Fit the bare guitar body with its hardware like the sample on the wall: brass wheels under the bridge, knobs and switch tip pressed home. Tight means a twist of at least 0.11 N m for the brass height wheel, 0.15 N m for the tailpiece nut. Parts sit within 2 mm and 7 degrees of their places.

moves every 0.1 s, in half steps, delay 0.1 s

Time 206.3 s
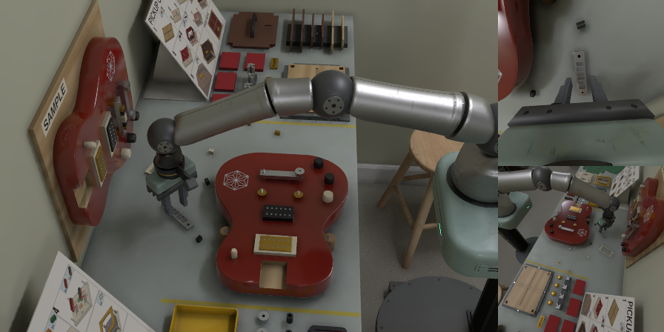C544 R451793514500600500426500433035e539713520

R500536500
R500536500
R500524500502500501500
R500512500
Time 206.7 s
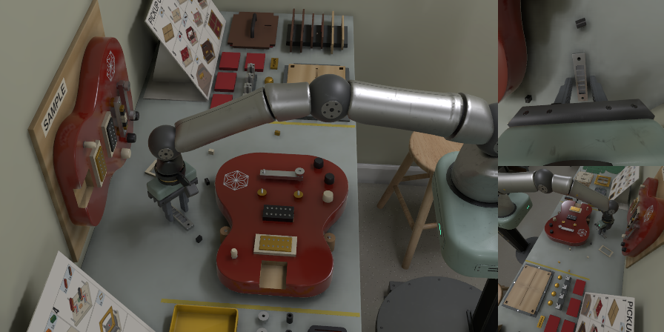C544 R451800514500600500426500433035e538716520

hold
R500500500500500500466
hold
hold
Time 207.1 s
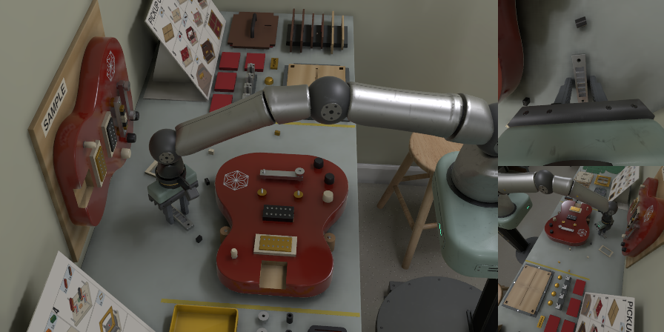C544 R451801514500600500426500433022e538717520

hold
hold
hold
R504472499500504500500
R513442500500514500500
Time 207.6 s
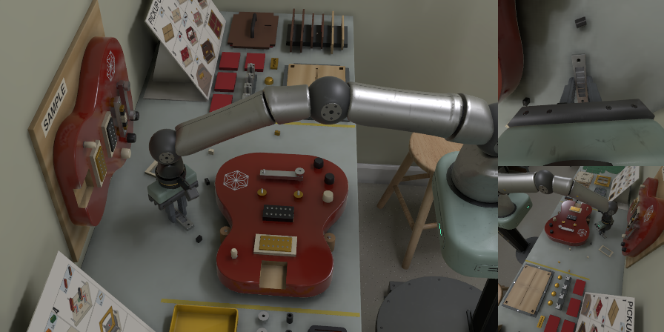C544 R451799514500600500425500434021e538714520

R535428502500540500500e527410495
R556434504500564500500
R573448503500582500500
R583466505500592500500
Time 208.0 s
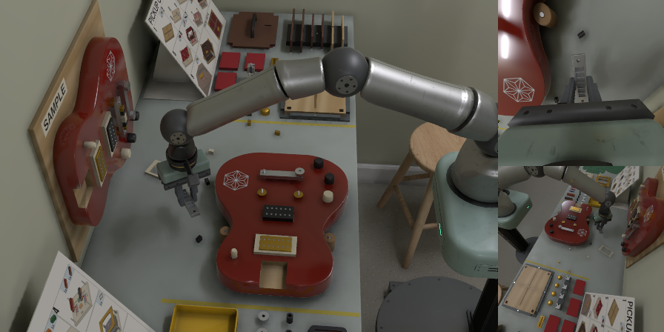C544 R463785515499600500404499473021e547692518

R588478505501596498500
R588482505501596498500
R586486504501596498500
R588486505501596498500e555442467
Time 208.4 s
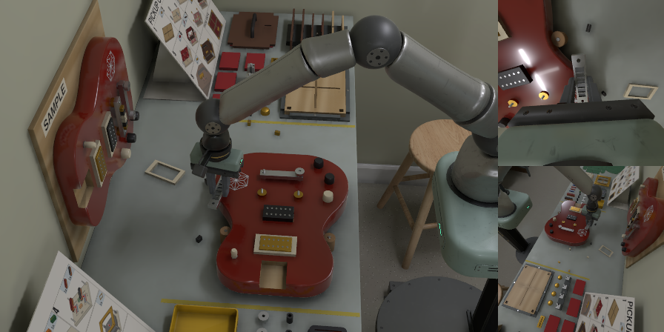C544 R482781516500600500411500545021e559674513

R588486505500596500500e555446465
R586484504500596500500
R586484504501598498500
R583488505501594498500
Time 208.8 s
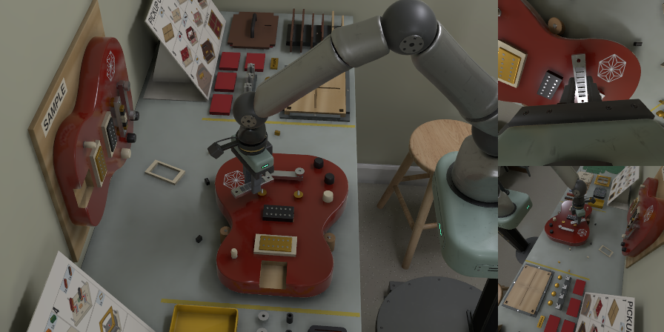C544 R502777517500600500466500594021e572663507

R569502504500576500500
R550514503500556500500
R525512501501530498500
hold
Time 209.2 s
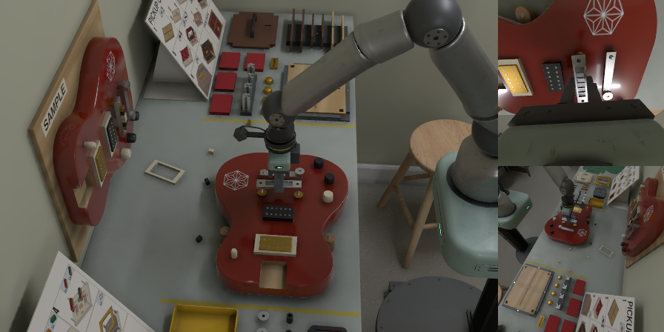C544 R513779517500600500509500600021e578659504

hold
R500500500500500500500
hold
R500502500
R500506500
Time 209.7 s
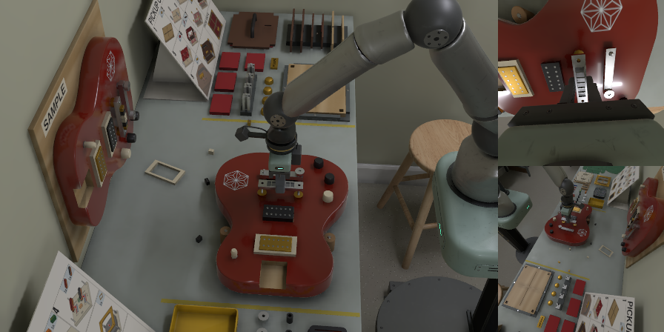C544 R513779517500600500509500600021e578659504

R500512500
R498514499
R498514499
R500514500
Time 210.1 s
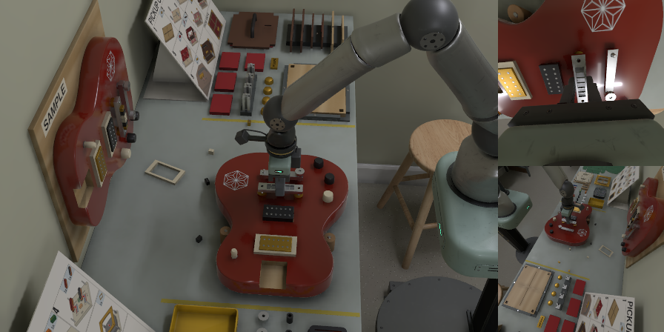C544 R513782517500600500509500600021e576660504

R502516501
R500512500497500501500
hold
R499500502500500500500
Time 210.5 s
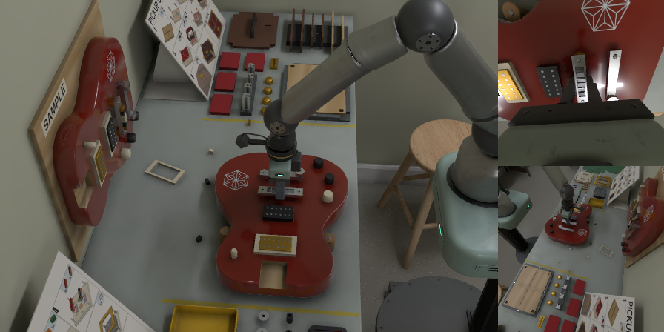C544 R513784517500600499509501600021e575661504

hold
R500500500500500500510
R500500500500500500508
hold
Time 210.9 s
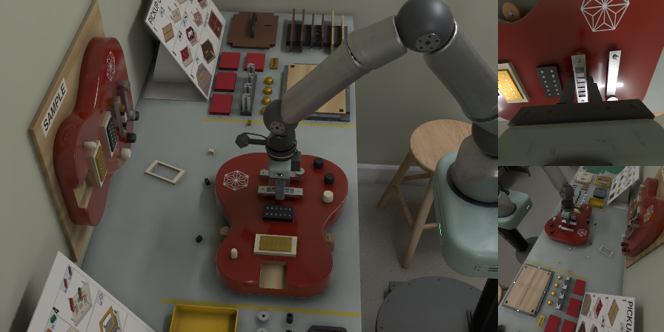C544 R513784517500600499509501600031e575661504

hold
hold
hold
R499472504
R495446513
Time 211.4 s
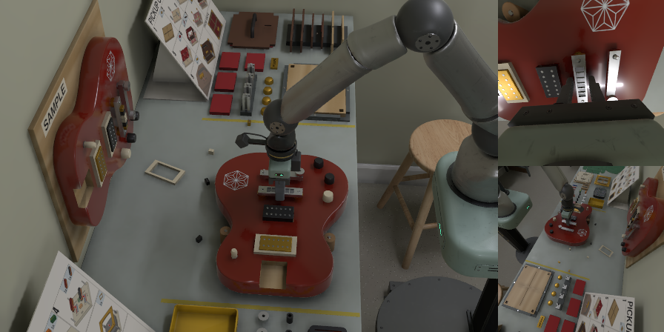C544 R513782518500600500509500600029e576660504

R489444541
R483460568500500500491
R478486588e483510528
R478510596
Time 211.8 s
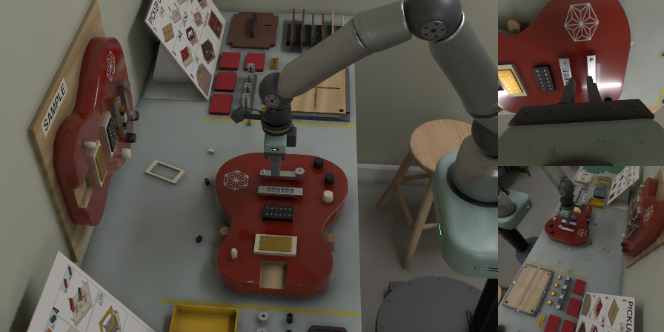C544 R510773531500600499509501600020e577659510

R475522597
R476524600500502500500
R475526597
R474526599
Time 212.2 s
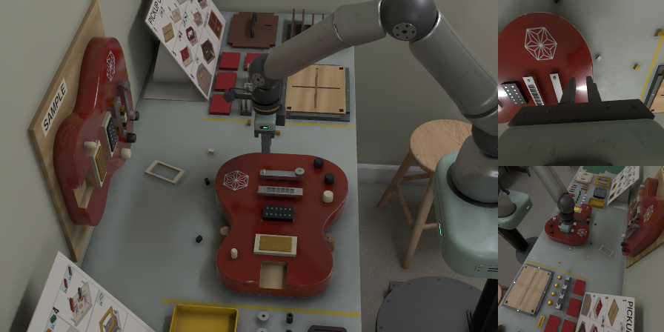C544 R504779553500600499510501599020e568666520

R476524600
R477524598
R475526597502502501500
R475526597
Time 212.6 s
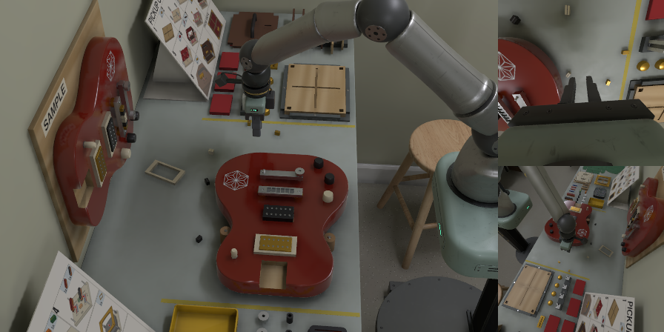C544 R498784576500600500511500599020e560675532

R475524597
R476526595
R481532574
R489536547
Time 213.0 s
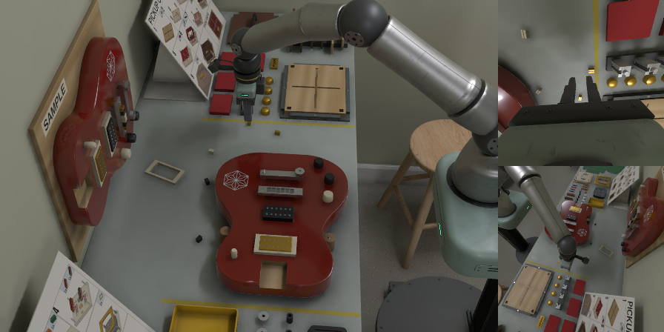C544 R493790596501600500511500599020e554687545

R494522521
hold
hold
hold
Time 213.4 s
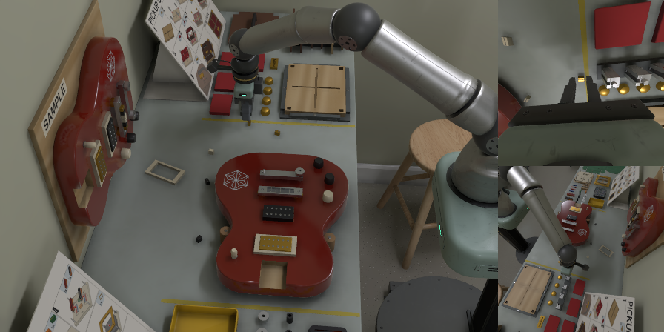C544 R493793598500600500511500599020e553690547

R500516500500502500500e491510495
R500532500500504500500
R498532499
R502520501
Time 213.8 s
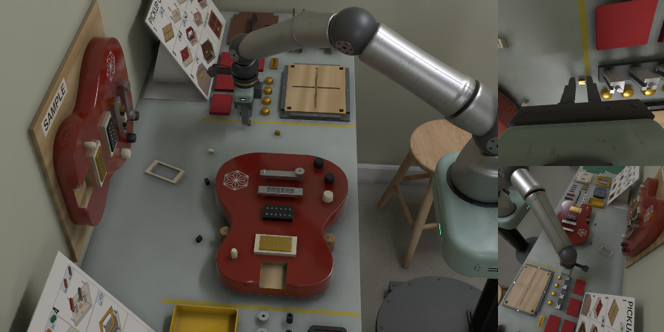C544 R493798598500600500513500599020e551693547

R502508501
R500502500
R500500500500500500480
hold
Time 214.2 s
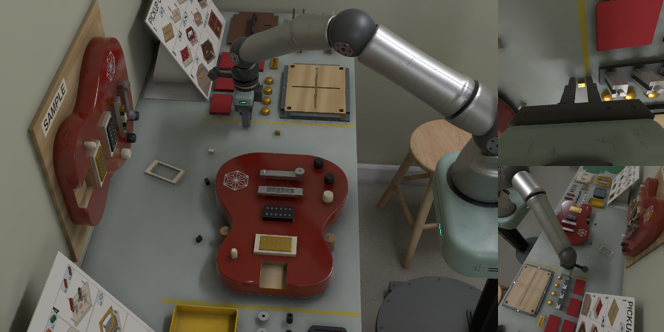C544 R493799598500600500513500599019e551694547

R500500500
hold
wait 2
R502472494
R504446482
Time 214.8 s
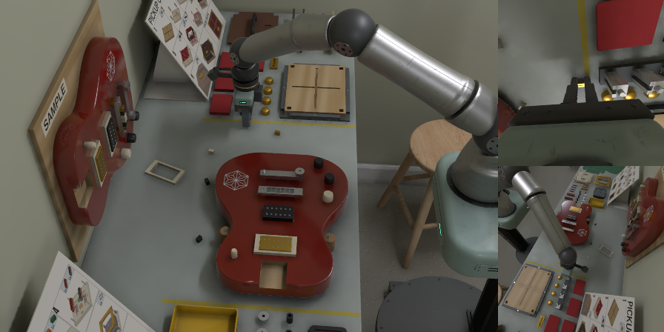C544 R493797598500600500513500599013e551692547

R515444454
R522456429500498500500
R528466412
R531476405
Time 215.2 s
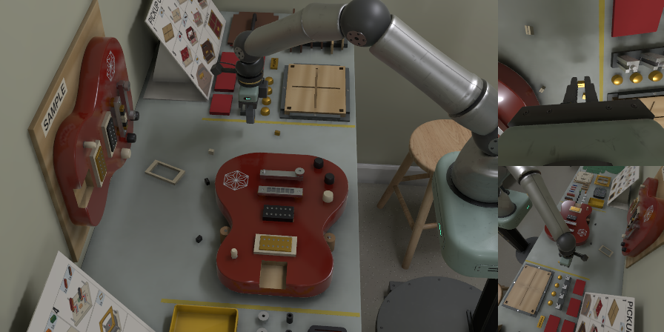C544 R497787584499600500512500599013e557679537

R529482402
R529482402
R531482403
R531484403498498499500
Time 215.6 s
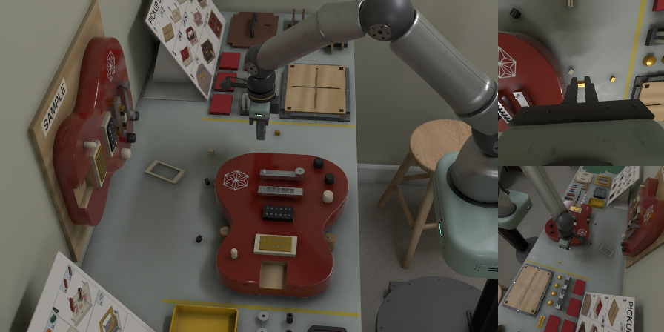C544 R504783562500600500512500599013e565668524

R529484402e535466445
R529482404501498498500
R529482402
R531482403
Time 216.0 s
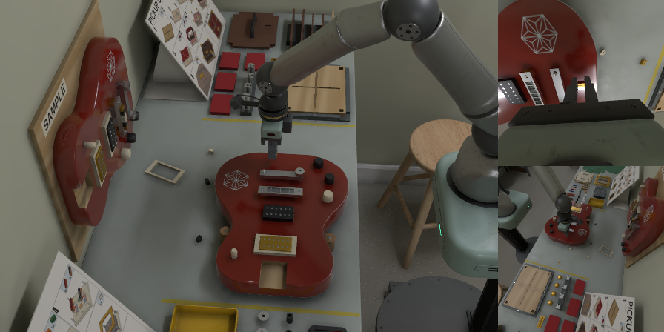C544 R511779540500600500510500599013e574661513

R531482405
R527484408
R523500425498498499500
R517514449
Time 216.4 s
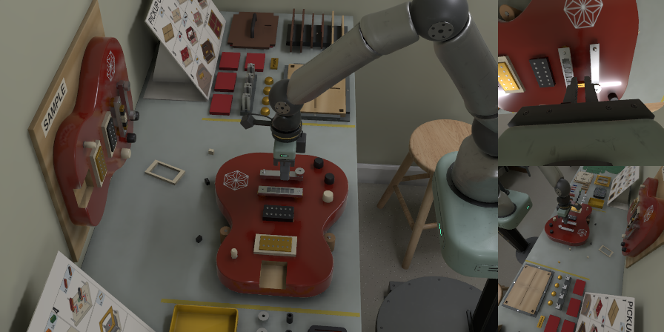C544 R517777520500600500510500600013e582656505

R507512475
R503504492500500500500
hold
hold
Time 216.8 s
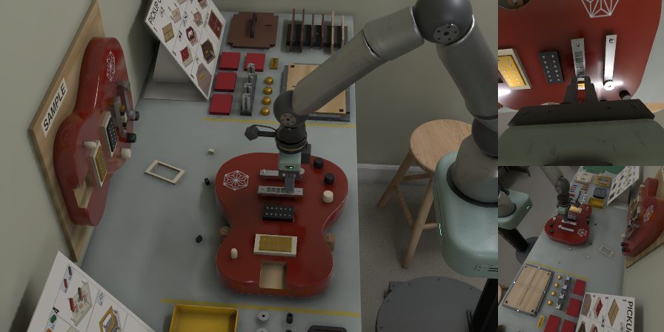C544 R518778517500600500510500600013e582656504

R498506499501500504500
R500512500501500509500
R500512500502500507500
R500510500
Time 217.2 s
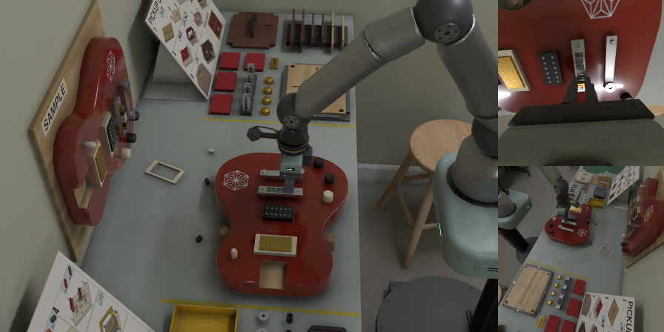C544 R518780517496600501510500600013e582656504

R500508500
R500508500
hold
hold
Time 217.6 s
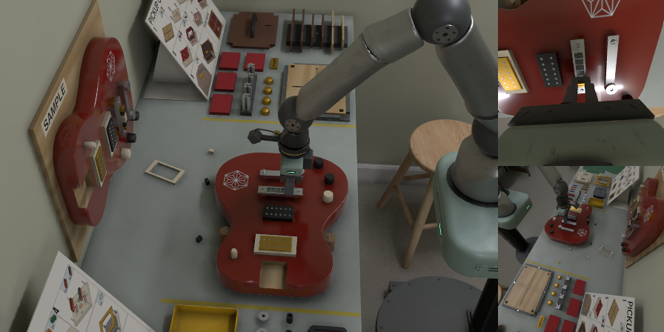C544 R518782517496600501510500600013e581657504

hold
R500500500500500500510
R500500500500500500506
hold
hold
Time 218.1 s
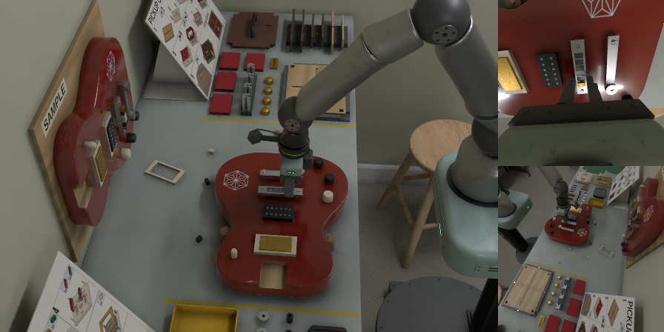C544 R518782517496600501510500600019e581657504

hold
hold
R495472502500498500500
R487444506500496500500
R463440519498490499500
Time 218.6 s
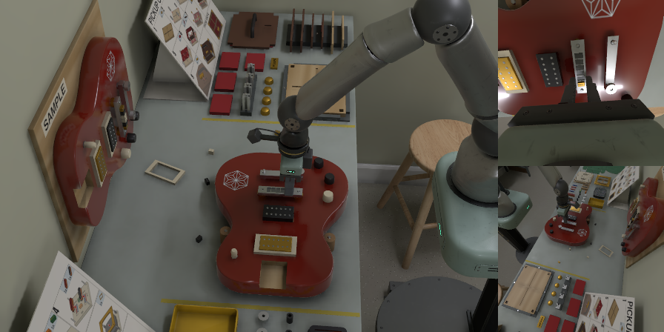C544 R517777517496600501509500600019e584655505

R436454530499482497507
R417480540501476498500
R410502542501474498500
R405514544501472498500e424556517
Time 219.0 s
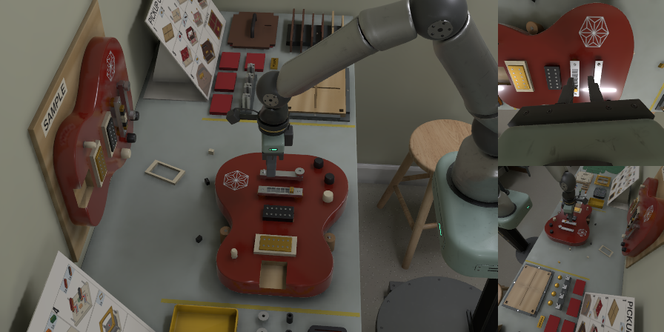C544 R503770524497600500494500600026e574661509

R404516546501472498500
R408518543501474498500
R408522543500474500500
R415528541500476500500
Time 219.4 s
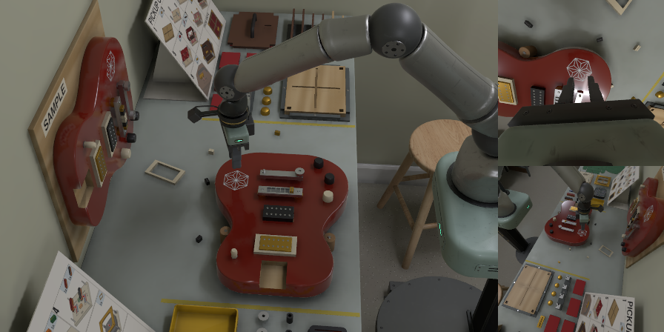C544 R482773534499600500473500596026e558676515

R425538536500478500500
R446556525500484500500
R469568514500492500500
R485566505
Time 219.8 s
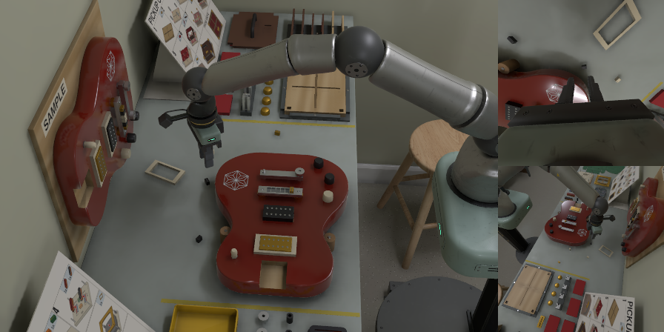C544 R467784541501600500460501591026e547691521

R496554501
R501530498
hold
hold
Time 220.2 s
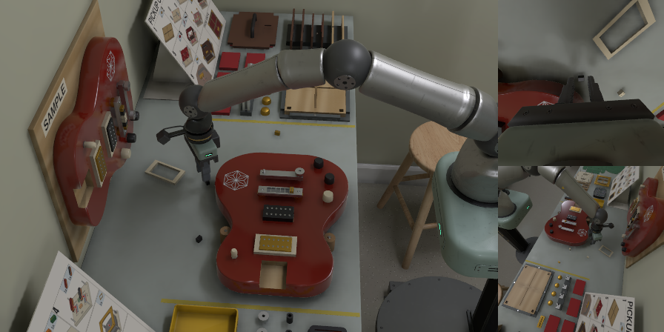C544 R466793541500600500459500591026e545695521

R500500500
R500504500502498501500
R500518500502496501500
R500530500500496500500
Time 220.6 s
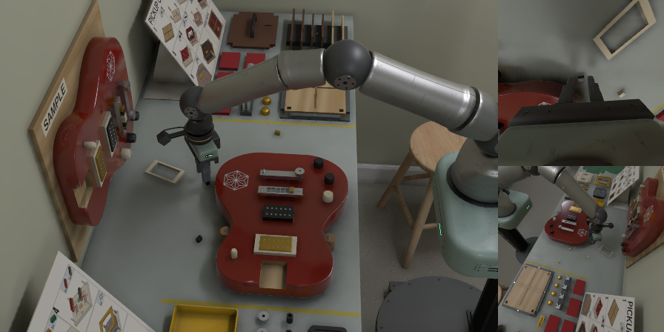C544 R466795541500600500458499591026e545696521

R502530501
R500520500
R500510500
R500504500
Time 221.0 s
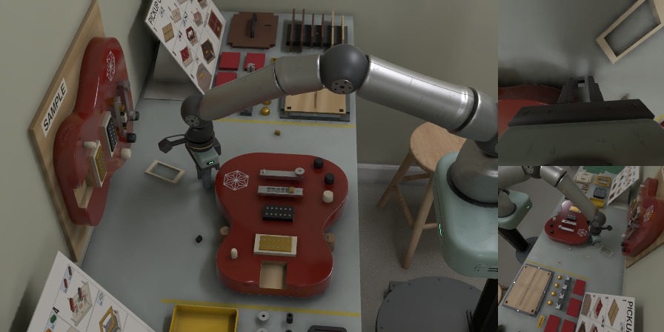C544 R466799541500600500457500590026e544698521

hold
R500500500500500500474
hold
hold
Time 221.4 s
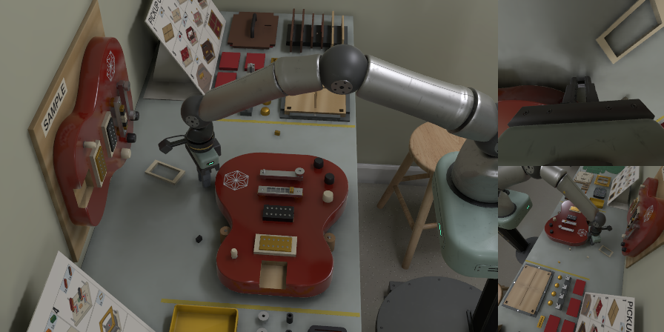C544 R466799541500600500457500590013e544698521

hold
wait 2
R500470500
R501440498
R511420493500502500500
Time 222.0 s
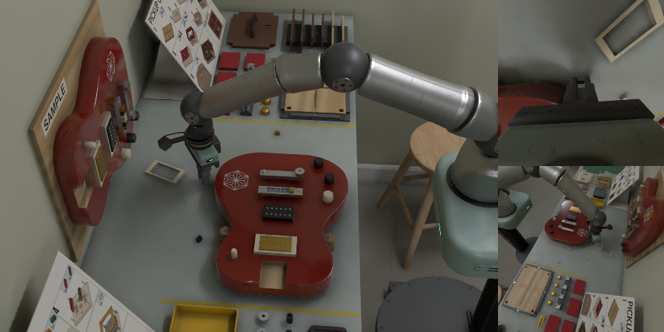C544 R466793541500600500457500590013e545695521

R526420488500508500500e531442479
R549432476500516500500
R573452463501522498500
R588472458501528498500
